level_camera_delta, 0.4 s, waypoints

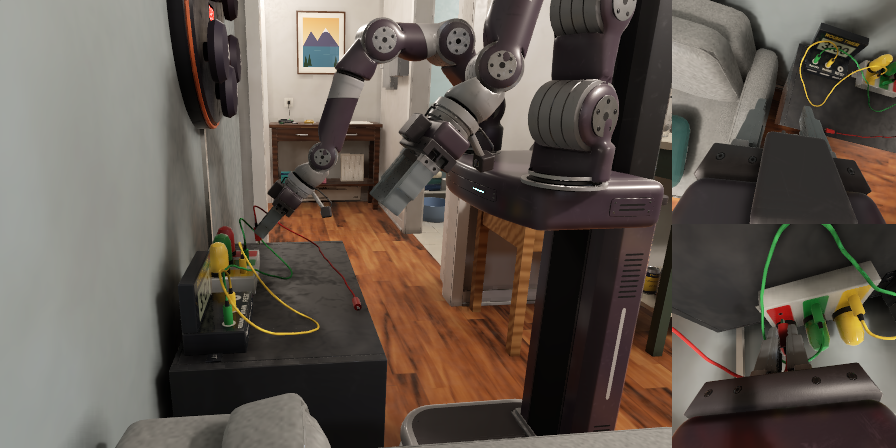R -171 314 1045, -64 77 -4, 4 -2 -100, 13. L 74 145 641, -63 77 -12, -19 0 98, 50. Base. Camera 414, 0 28 96, 100 0 0

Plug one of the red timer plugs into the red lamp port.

R483514501503492509494 L500500500500500500500 B500500500
